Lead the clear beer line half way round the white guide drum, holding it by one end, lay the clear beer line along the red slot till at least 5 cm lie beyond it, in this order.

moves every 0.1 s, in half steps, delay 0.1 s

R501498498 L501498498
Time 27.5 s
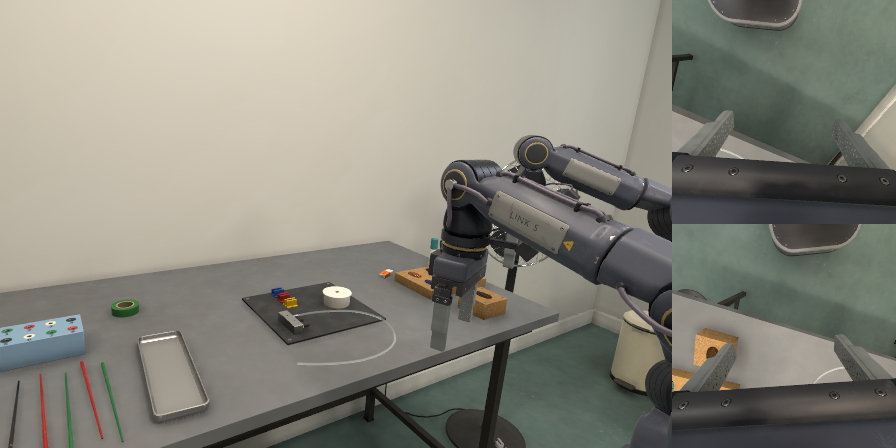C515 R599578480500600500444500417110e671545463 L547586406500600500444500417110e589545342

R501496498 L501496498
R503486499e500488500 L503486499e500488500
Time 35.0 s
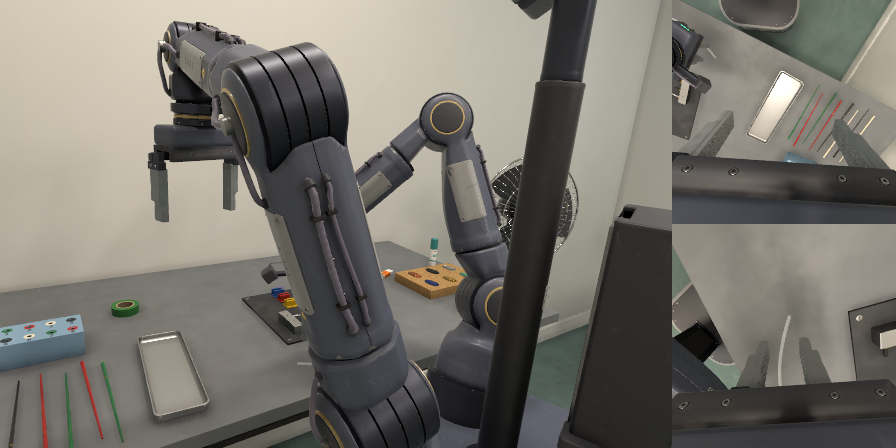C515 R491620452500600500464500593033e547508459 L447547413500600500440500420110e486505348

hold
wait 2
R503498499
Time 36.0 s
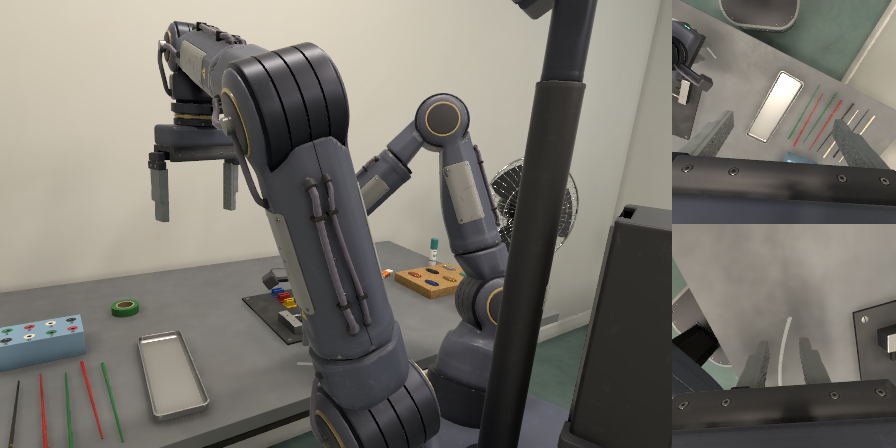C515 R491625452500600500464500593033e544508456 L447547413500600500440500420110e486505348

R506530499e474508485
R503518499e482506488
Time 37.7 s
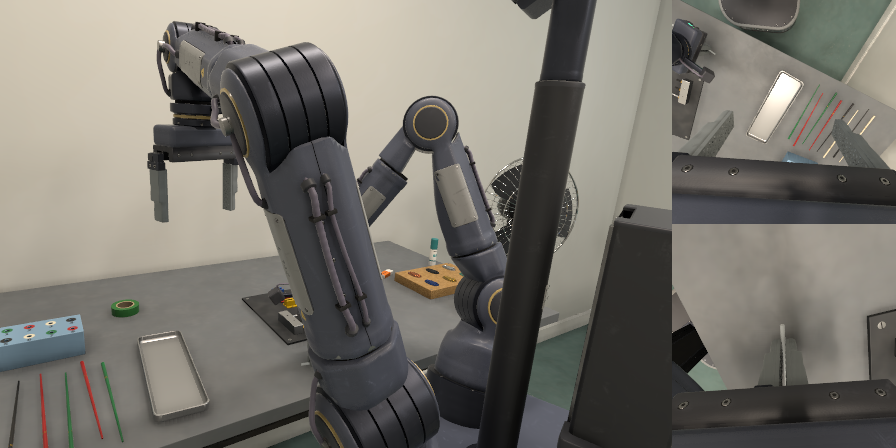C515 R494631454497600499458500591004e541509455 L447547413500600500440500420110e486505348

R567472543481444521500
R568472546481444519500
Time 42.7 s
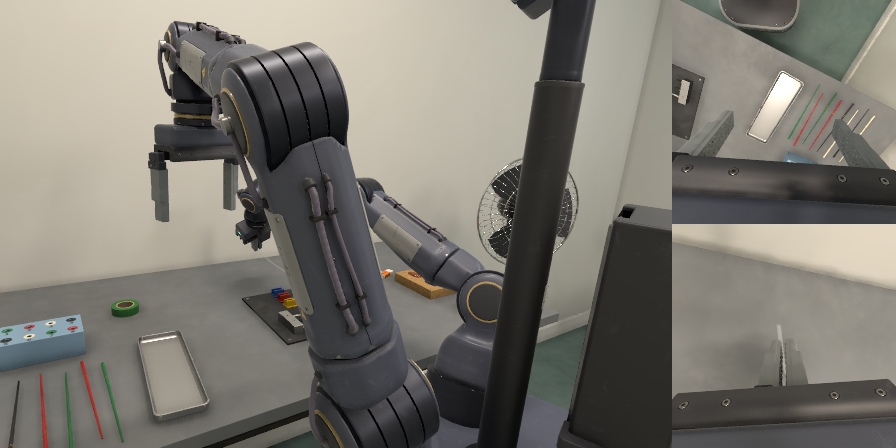C515 R439607560490579561571463560004e509550479 L447547413500600500440500420110e486505348

R451498373500486478500e462500430
R470502369499488476500e463496431
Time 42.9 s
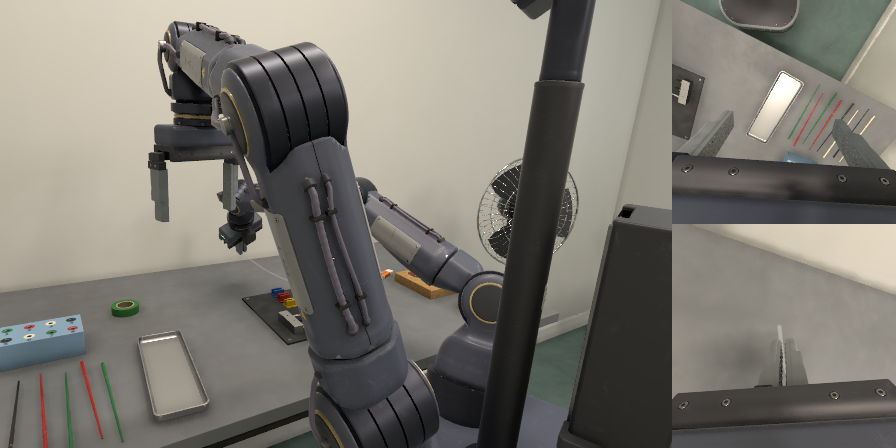C515 R432606547491579561564458564004e505549472 L447547413500600500440500420110e486505348

R488504378498490473500e475496436
R501504398497492475500
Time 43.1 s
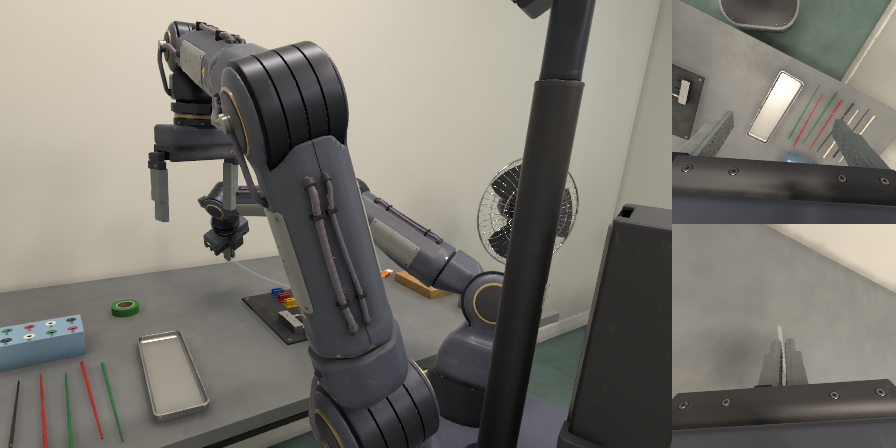C515 R429607532496580560557452567004e502548464 L447547413500600500440500420110e486505348

R506502432499496483500
R506502461500498488500
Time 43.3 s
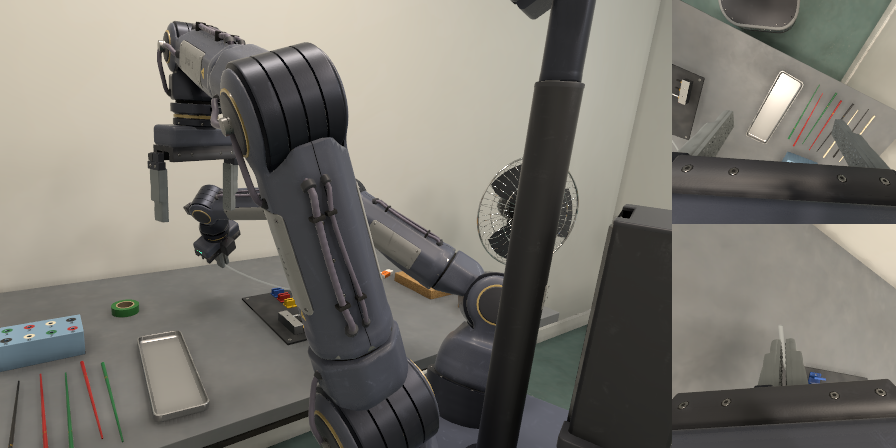C515 R429607522502580560550448569004e501547460 L447547413500600500440500420110e486505348

R505500484
R503500495
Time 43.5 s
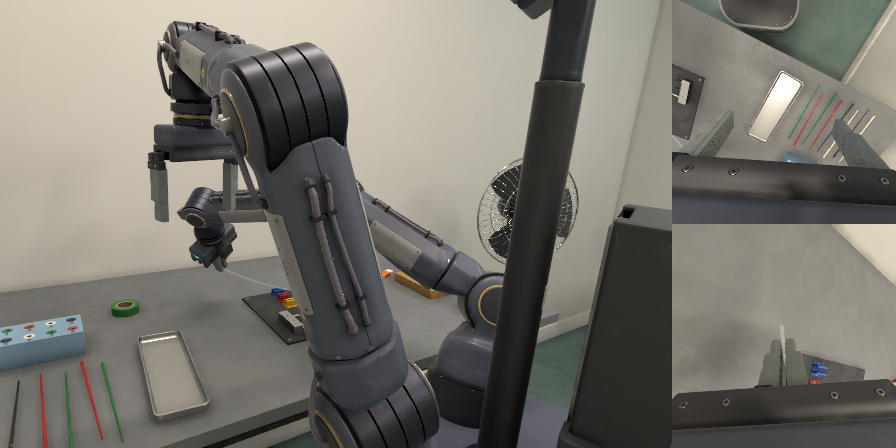C515 R430608520504580560548446569004e501548459 L447547413500600500440500420110e486505348

hold
hold
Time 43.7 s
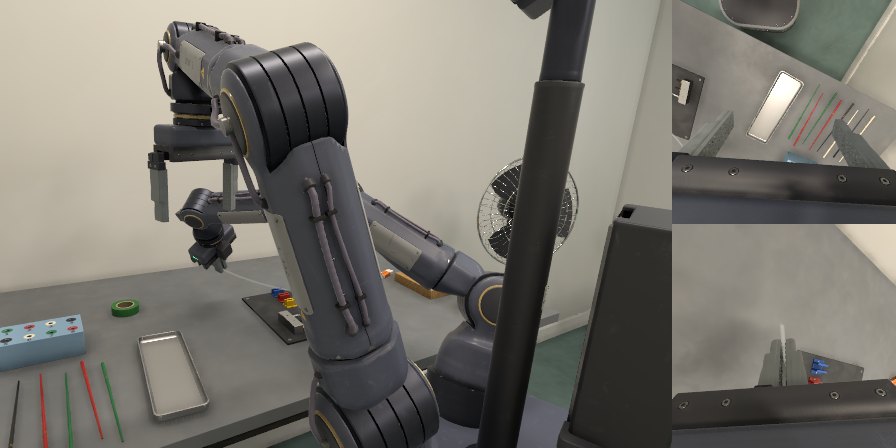C515 R430608519504580560548446569004e501548459 L447547413500600500440500420110e486505348

R500506500
R498516499498500499500
R499530494498500496500
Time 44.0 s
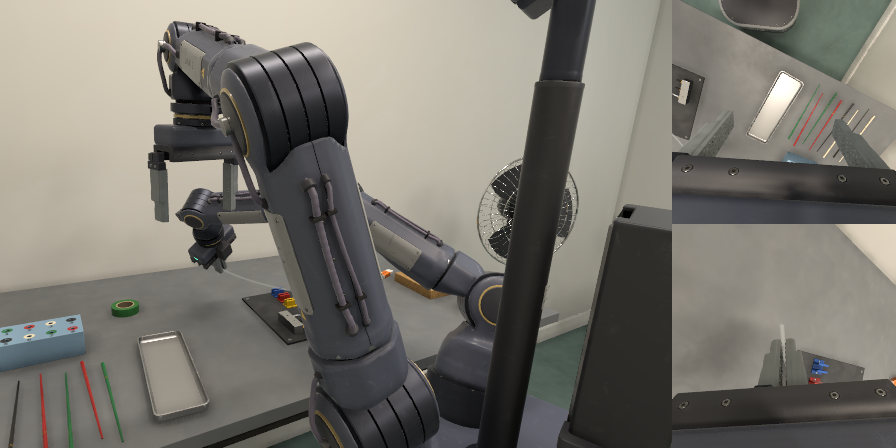C515 R429609519504580560548446569004e500549459 L447547413500600500440500420110e486505348

R499542490497500493500
R501548487493498493500
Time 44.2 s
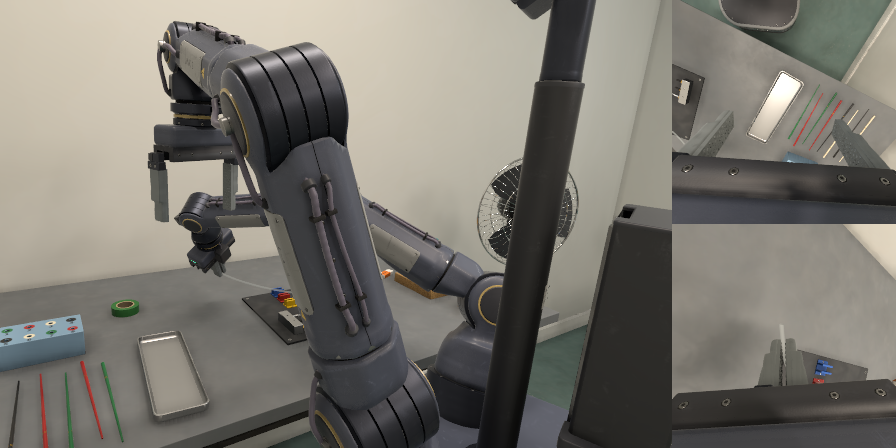C515 R429613518506581559547446570004e498552459 L447547413500600500440500420110e486505348

R504548483490496494500
R504542479489496495500
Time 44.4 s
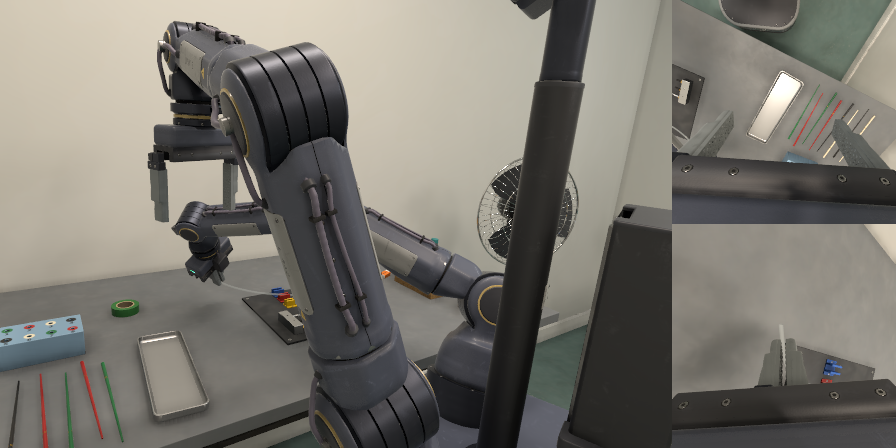C515 R429617517508582557545446571004e498554459 L447547413500600500440500420110e486505348

R507542471485498497500
R509534468483500501500
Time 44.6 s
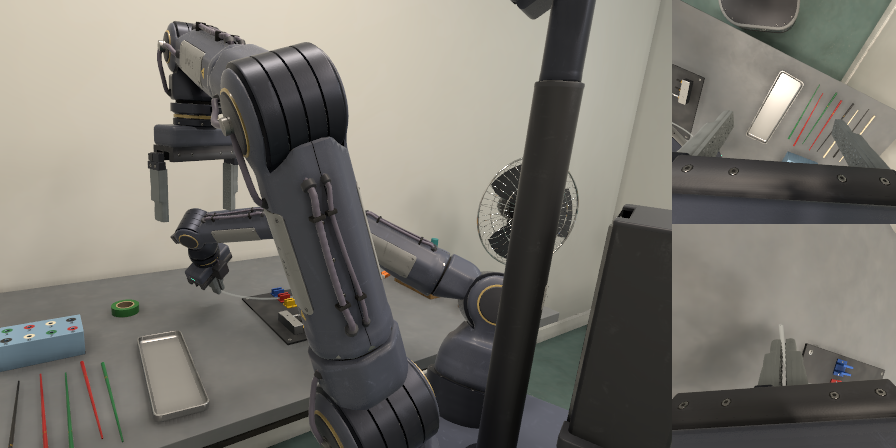C515 R429623514509585553543449575004e497556460 L447547413500600500440500420110e486505348

R510524466482500505500
R514512464477500509500
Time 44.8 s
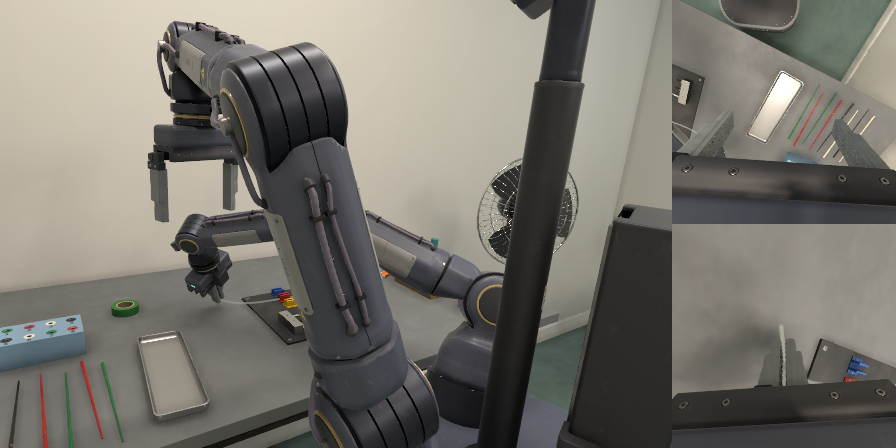C515 R430627510508588547543454578004e498554461 L447547413500600500440500420110e486505348

R515504462474500512500
R512500470479500510500
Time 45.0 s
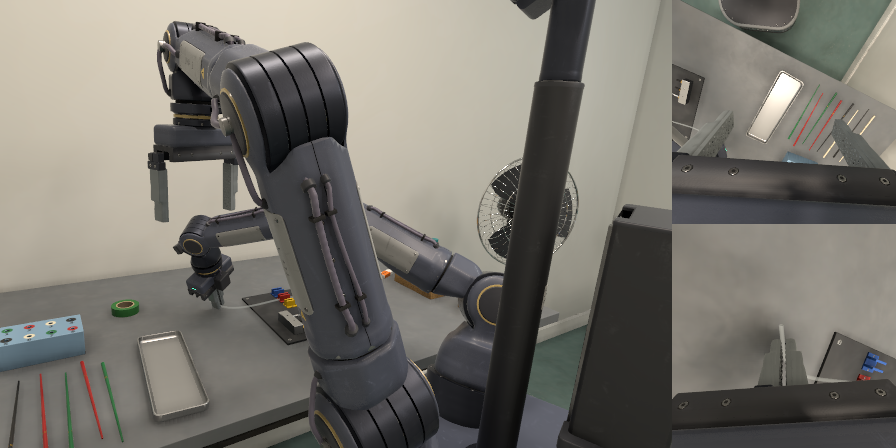C515 R431628506504592539545463582004e502549463 L447547413500600500440500420110e486505348

R509500482486500507500
R505498489
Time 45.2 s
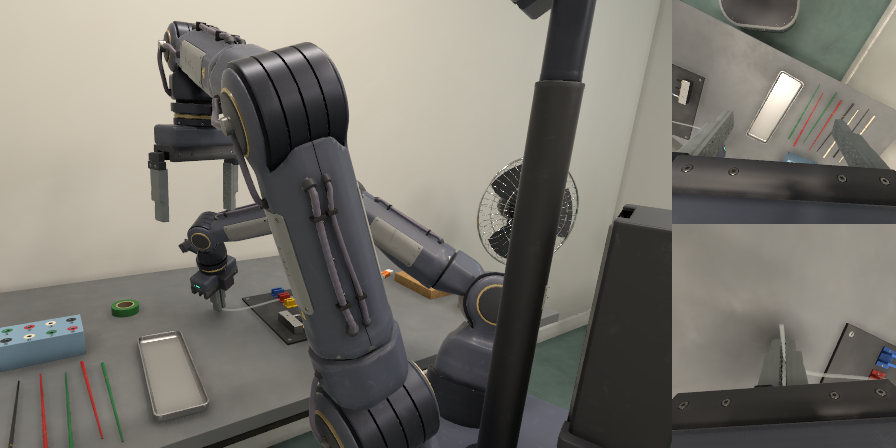C515 R433628504501594533545470584004e504546464 L447547413500600500440500420110e486505348

hold
hold
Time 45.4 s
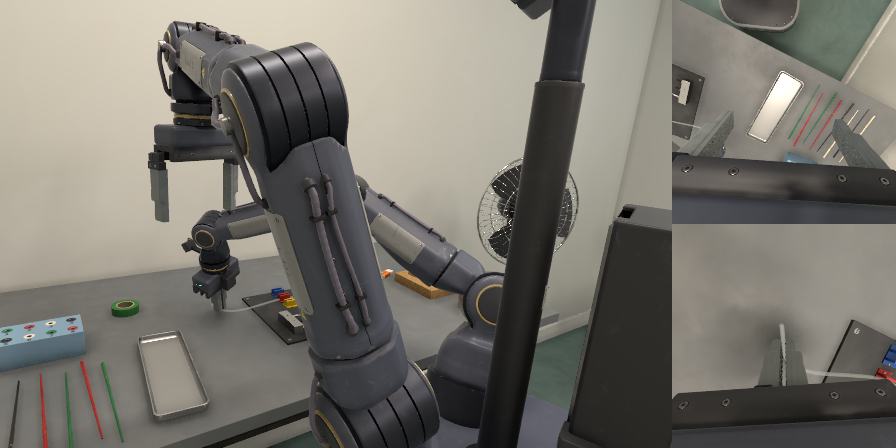C515 R433628503500595531546472584004e504546465 L447547413500600500440500420110e486505348

hold
R501500498500500500540
R501500498500500500540
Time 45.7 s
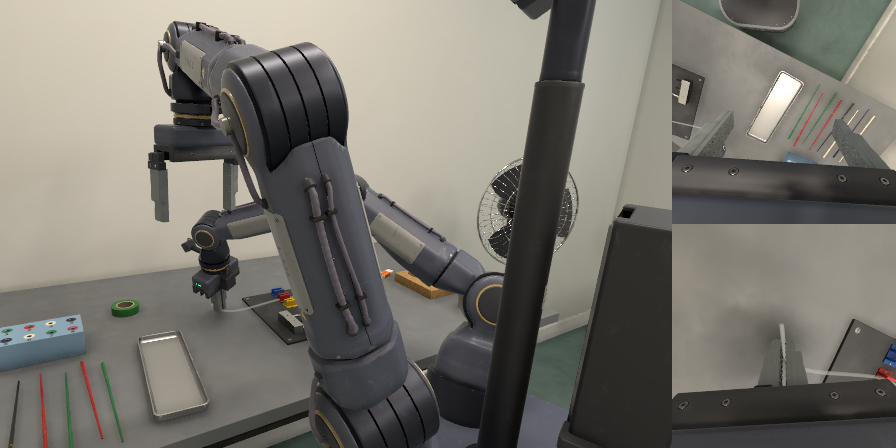C515 R433628503500595531546472585004e504546465 L447547413500600500440500420110e486505348

R501498498500500500540
R503498499500500500540
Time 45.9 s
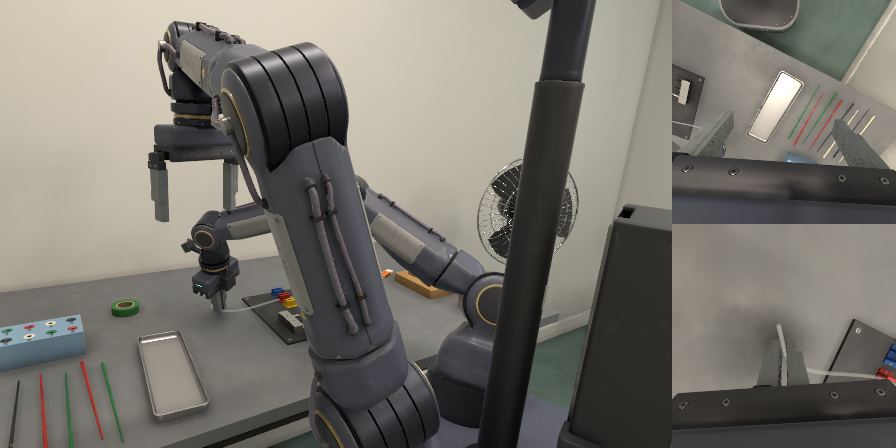C515 R433629503500595531546472585020e504546465 L447547413500600500440500420110e486505348

R503498499500500500537
hold
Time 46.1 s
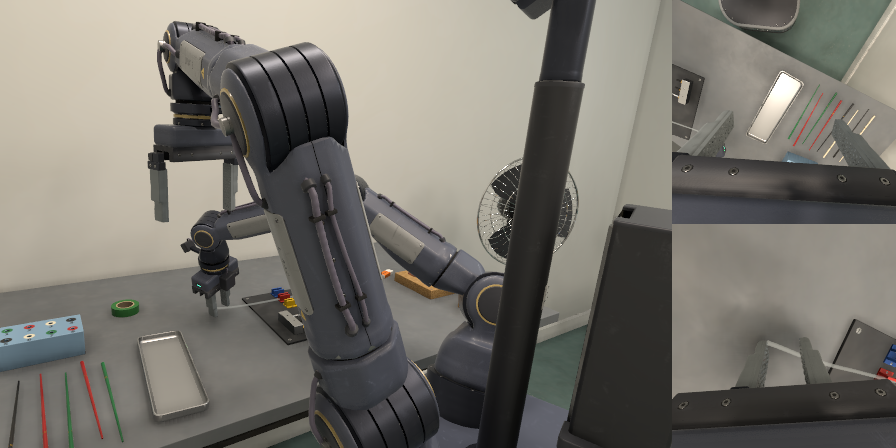C515 R433628503501595531545472585041e504546465 L447547413500600500440500420110e486505348

hold
hold
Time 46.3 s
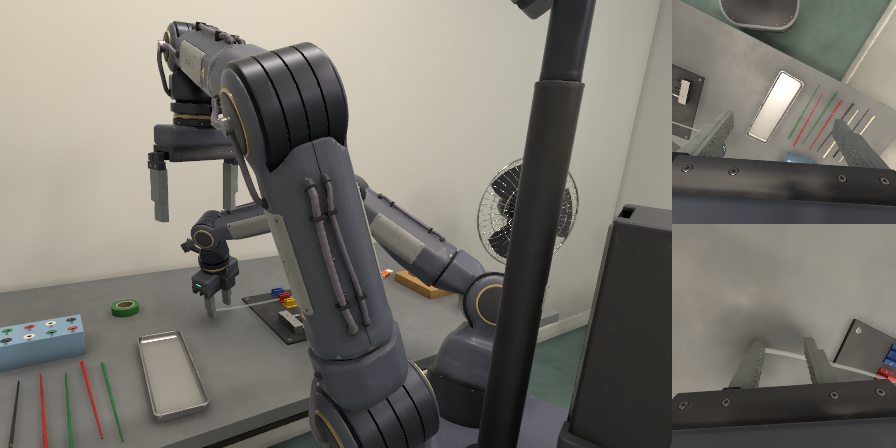C515 R433628503501595531546472585052e504546465 L447547413500600500440500420110e486505348

hold
hold
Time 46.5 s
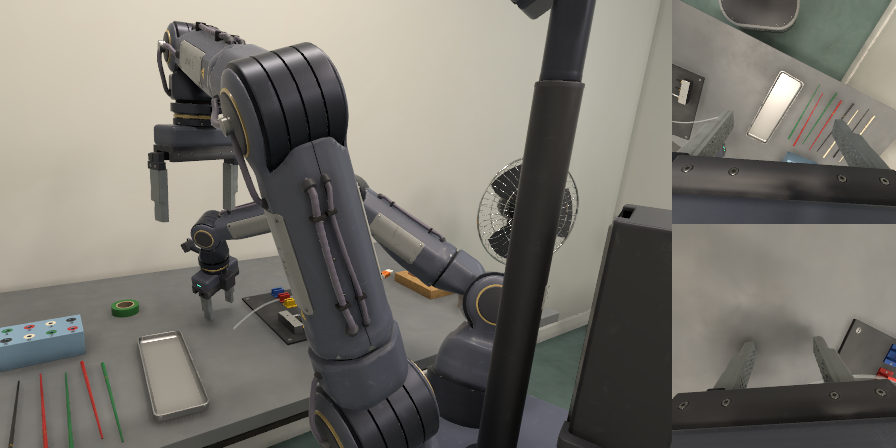C515 R433628503501595531546472585064e504546465 L447547413500600500440500420110e486505348

R501490498
R502474494499500502500
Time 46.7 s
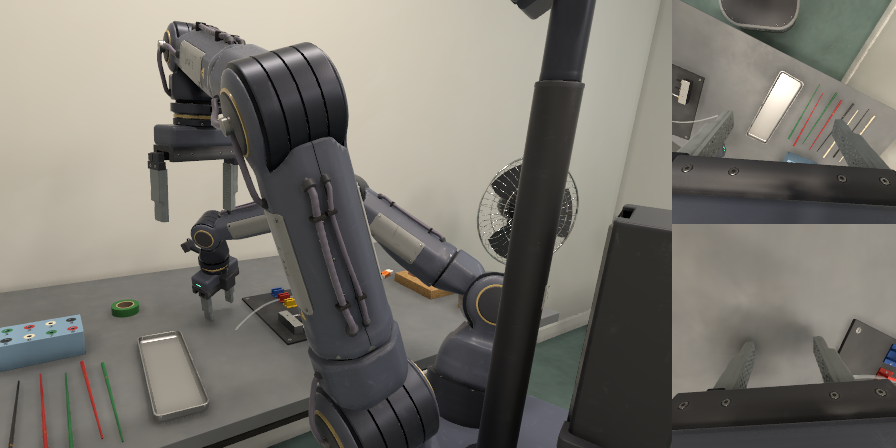C515 R433628503501595531546472585064e504546464 L447547413500600500440500420110e486505348

R503452485499502502500
R504428479
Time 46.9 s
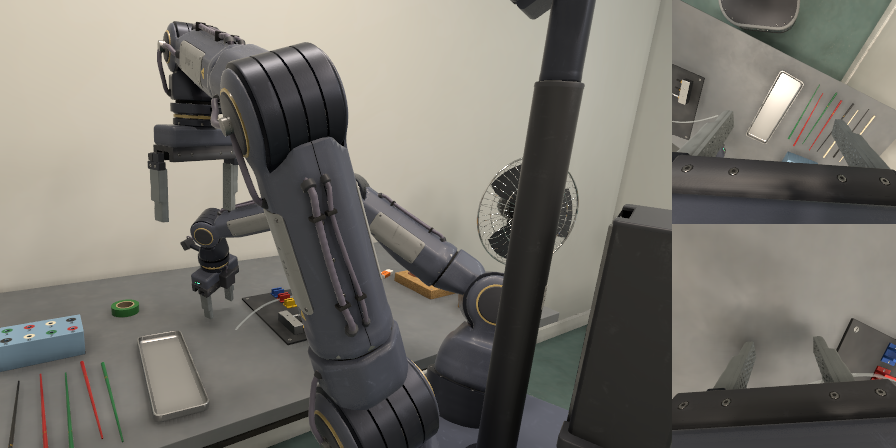C515 R433625502500595530546473585064e505543464 L447547413500600500440500420110e486505348

R503410473497502501500
R503406473497504501500
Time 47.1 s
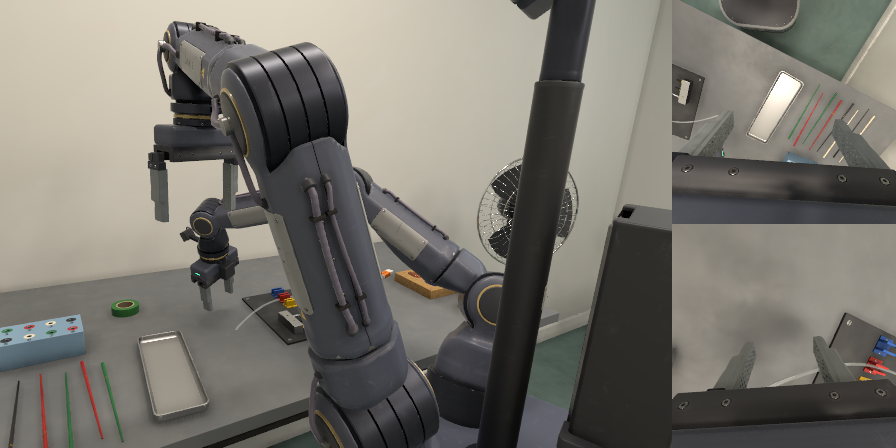C515 R433619500500595530546473584064e506541463 L447547413500600500440500420110e486505348

R502420478
R504444483500502500500
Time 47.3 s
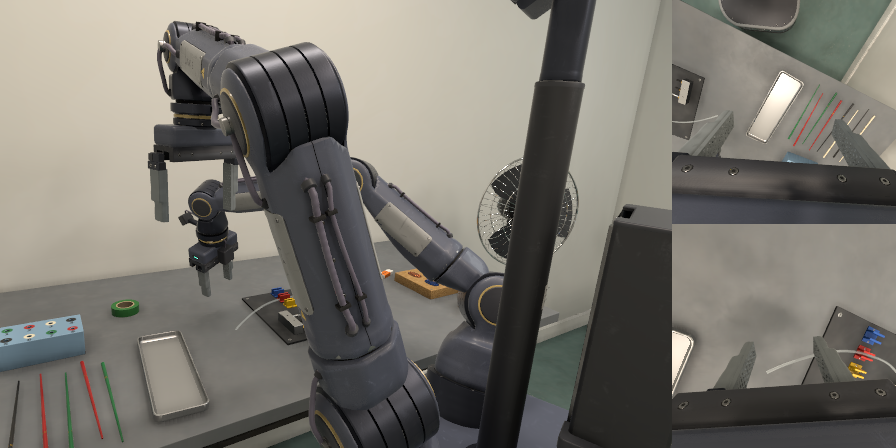C515 R433606496500596529548474584064e508536461 L447547413500600500440500420110e486505348

R504468491
R502486497
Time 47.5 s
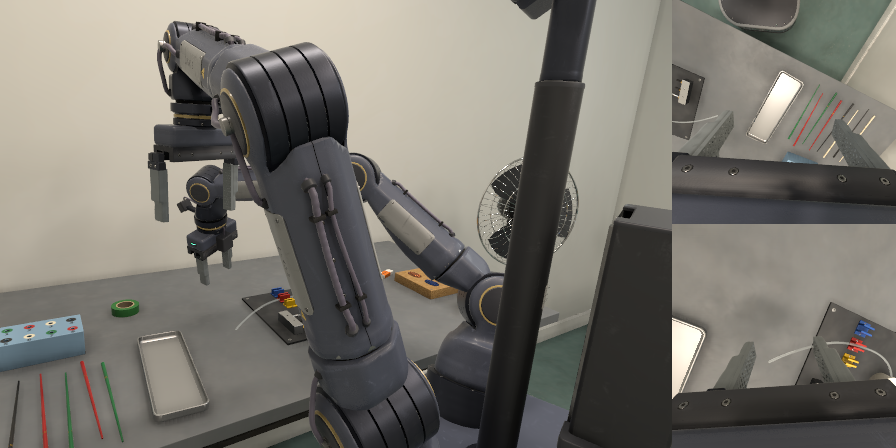C515 R433602495500596529548474584064e509536460 L447547413500600500440500420110e486505348

hold
hold
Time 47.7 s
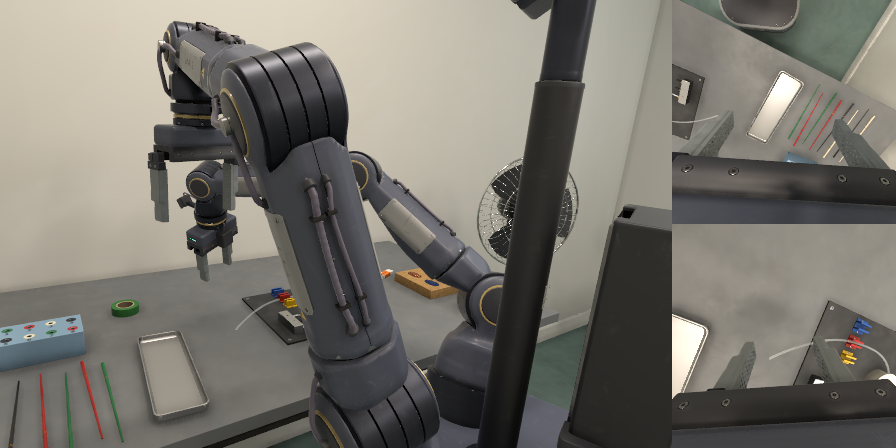C515 R433600494500596529548474584064e509535460 L447547413500600500440500420110e486505348

hold
hold
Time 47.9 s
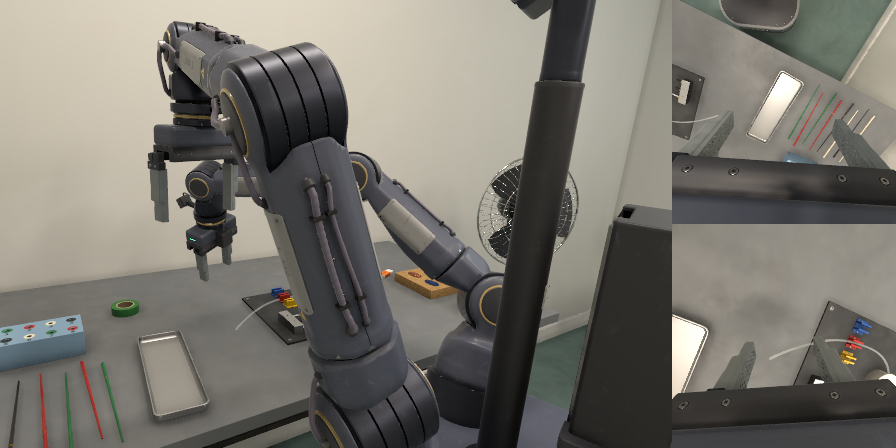C515 R433600495500596529548474584064e509535460 L447547413500600500440500420110e486505348

hold
hold
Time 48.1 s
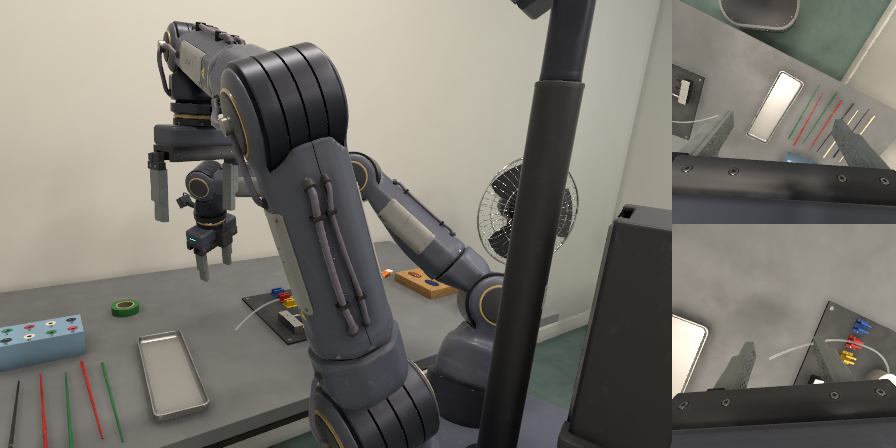C515 R433600495500596529548474584064e509535460 L447547413500600500440500420110e486505348

hold
hold
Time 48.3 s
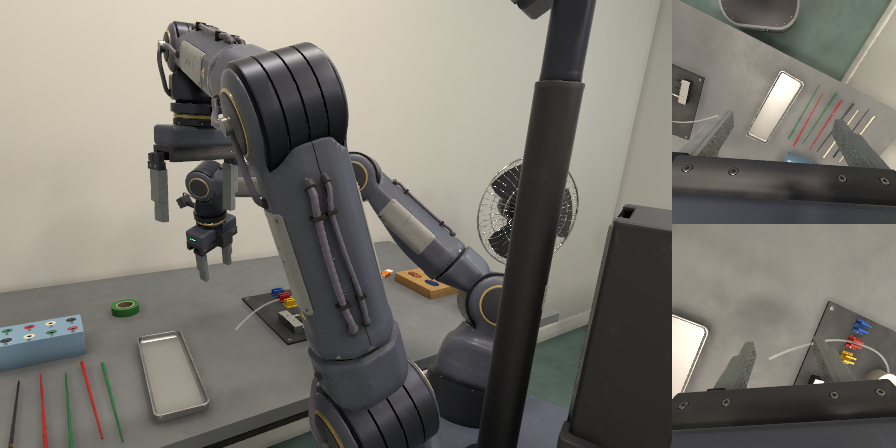C515 R433600495500596529548474584064e509535460 L447547413500600500440500420110e486505348

hold
hold
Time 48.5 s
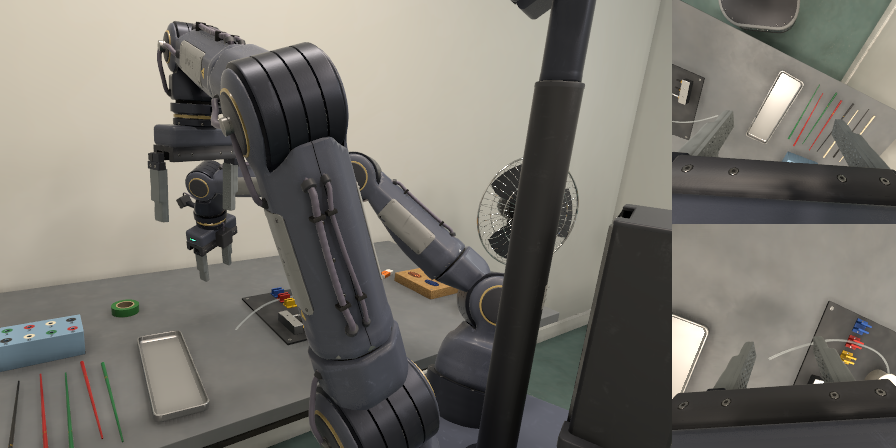C515 R433600495500596529548474584064e509535460 L447547413500600500440500420110e486505348

done
